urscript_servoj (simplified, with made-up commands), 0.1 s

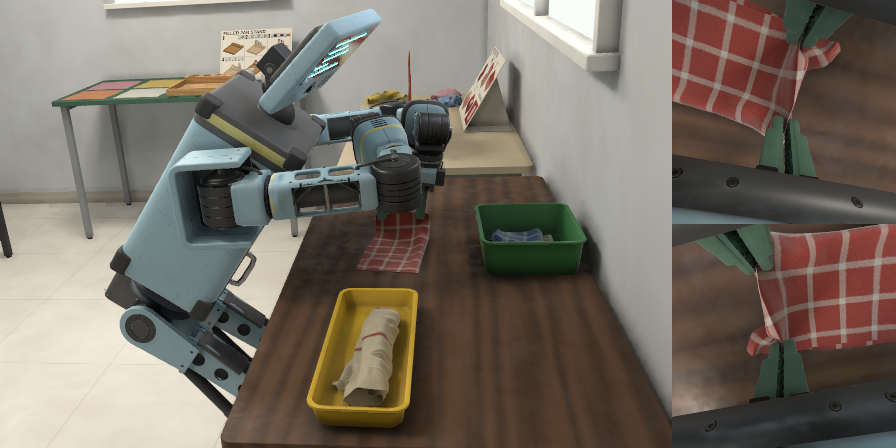R joints 128 0 -83 110 88 -99 111, 368 71 56, 13 -1 -99, -3 -100 0, 3. L joints 126 24 -82 103 101 -100 -102, 459 71 57, -14 1 -99, 4 100 0, 5. Torso joints 274. Base. Camera 479 -1534 645, -13 93 -35, 99 12 -6
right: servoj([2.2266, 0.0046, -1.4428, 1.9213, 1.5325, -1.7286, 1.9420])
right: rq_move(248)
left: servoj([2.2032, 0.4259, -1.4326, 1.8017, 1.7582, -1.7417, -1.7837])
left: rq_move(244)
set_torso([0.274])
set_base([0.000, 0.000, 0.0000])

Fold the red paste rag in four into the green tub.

right: servoj([2.2322, -0.0035, -1.4401, 1.9139, 1.5344, -1.7329, 1.9513])
right: rq_move(155)
left: rq_move(245)
